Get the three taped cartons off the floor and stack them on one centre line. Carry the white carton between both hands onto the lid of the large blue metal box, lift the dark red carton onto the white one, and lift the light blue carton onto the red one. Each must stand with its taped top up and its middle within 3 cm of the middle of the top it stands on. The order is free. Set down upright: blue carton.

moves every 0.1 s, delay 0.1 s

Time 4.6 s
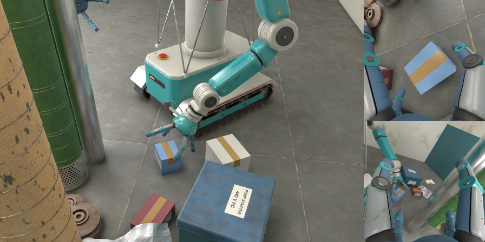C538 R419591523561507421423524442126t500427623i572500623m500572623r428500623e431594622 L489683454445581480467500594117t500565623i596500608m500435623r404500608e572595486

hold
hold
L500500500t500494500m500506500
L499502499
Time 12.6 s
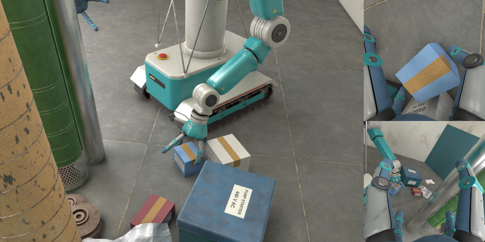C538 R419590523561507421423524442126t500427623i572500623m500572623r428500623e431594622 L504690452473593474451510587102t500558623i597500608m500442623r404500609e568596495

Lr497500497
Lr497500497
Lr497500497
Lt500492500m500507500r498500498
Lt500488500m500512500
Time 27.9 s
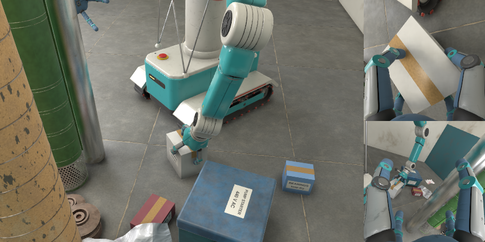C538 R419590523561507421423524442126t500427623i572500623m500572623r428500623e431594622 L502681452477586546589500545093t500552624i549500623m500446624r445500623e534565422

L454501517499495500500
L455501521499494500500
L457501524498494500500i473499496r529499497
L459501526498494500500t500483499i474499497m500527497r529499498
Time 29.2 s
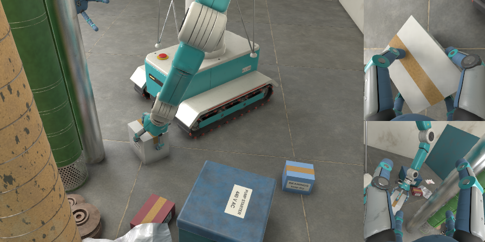C538 R419591523561507421423524442126t500427623i572500623m500572623r428500623e431594622 L471681469471586542582500557096t500554623i550500623m500445623r444500623e511569431

Lt500512501i537500493m500487501r470500493
Lt500515499i540500488m500484499r466500489
Lt500512498m500487498r471500486
L499498500t500507499i515500490r486500490
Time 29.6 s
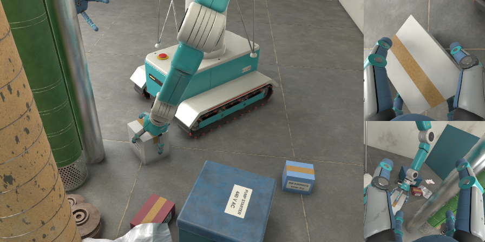C538 R419591523561507421423524442126t500427623i572500623m500572623r428500623e431594622 L471682469471586542582500557118t500565625i580500619m500434625r419500619e510569431

Lt500502500r493500494
Lt500501500i505500496
L501496499t500496500m500504500
L503484496t500490500m500509500
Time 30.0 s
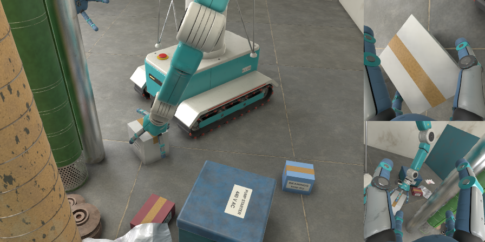C538 R419590523561507421423524442126t500427623i572500623m500572623r428500623e431594622 L470682469471586541582500557126t500572623i596500609m500428623r405500609e510568431

L506470491t500495502i499500501m500508503r500500501
L508464485500496500500t500499499i499500500m500501499r499500500
L509466482500492499500t500499499m500503499
L507480482500487499500t500499499i501500499m500501499
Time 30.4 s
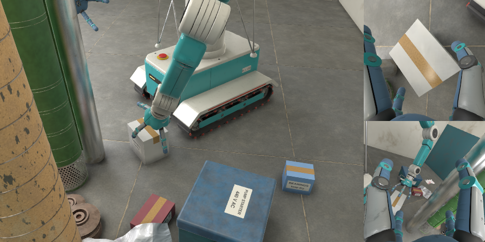C538 R419590523561507421423524442126t500427623i572500623m500572623r428500623e431594622 L473670464470586540580500561118t500566624i595500609m500435624r404500609e514556421

L505495482500483499500t500497499m500503499
L505503482501482499500t500496501i501500500m500506501
L504502482501482499500t500489502i497500503m500517502r503500503
L504502482500482499500t500498501i499500501m500504501r501500500
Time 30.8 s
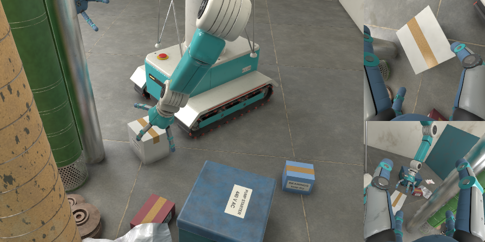C538 R419591523561507421423524442126t500427623i572500623m500572623r428500623e431594622 L475667457463587533565498576111t500563623i597500608m500439623r404500609e522557419

L503503482500481499500t500493500i497500502m500511500r502500502
L503503482500481499500t500504498i501500499m500491498r499500499e520507502
L504502482500482499500r497500497e518506502
L504502481500482500500r497500497e519507503
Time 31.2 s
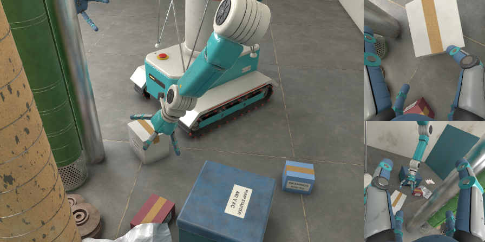C538 R419590523561507421423524442126t500427623i572500623m500572623r428500623e431594622 L476669449457588522541497591095t500556624i594500610m500448624r406500611e532560419

L503503482500482500500e520509505
L503503483500481499500t500501500r498500498e519510506
L504502482500481499500e518509506
L504502482500482499500e518510507
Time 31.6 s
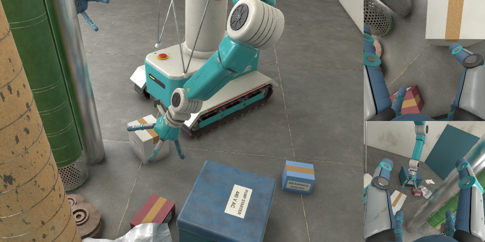C538 R419590523561507421423524442126t500427623i572500623m500572623r428500623e431594622 L478671440454588510514496599109t500561623i596500608m500439623r406500611e540563421

L503502482500482499500e517511508
L503503482500482499500e516512510
L503502482500482499500e514512510
L503502483500482499500e513513511
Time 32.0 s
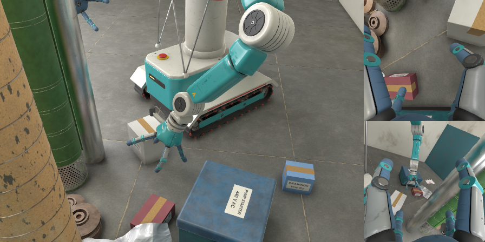C538 R419591523561507421423524442126t500427623i572500623m500572623r428500623e431594622 L479672432454589497486496599110t500562623i596500608m500438623r406500611e547567424

L503503483500482499500r498500498e511513512
L503502482500481499500e510513513
L502502482500481499500e508514514
L503502482500482499500e507515515
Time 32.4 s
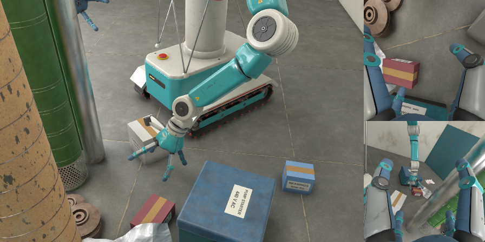C538 R419590523561507421423524442126t500427623i572500623m500572623r428500623e431594622 L481674424459590486459496591110t500562623i596500608m500438623r407500611e552572429

L503502482500482499500r498500498e505514514
L503502482500482499500e502515515
L502502482499481499500e500514516
L502502482499481499500r498500498e498515517
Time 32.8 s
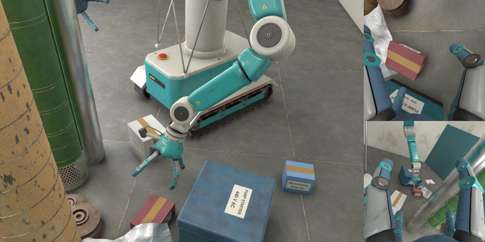C538 R419591523562507421423525442126t500427623i572500623m500572623r428500623e431594622 L482675415466591476436496576110t500562623i596500608m500438623r408500612e554578435

L502504481500482499500r496500496e494514515
L502509481500483499500e486513513
L499515480499485500500e478514515
L497521484500491500500e472513514
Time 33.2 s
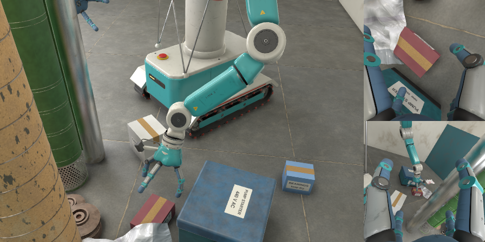C538 R419590523561507421423524442126t500427623i572500623m500572623r428500623e431594622 L484678407475591467417497556110t500562623i596500608m500438623r408500612e551584441

L496521490e472508509
L497512495e481504504
L499503499499500500500e493501501
Le499500500
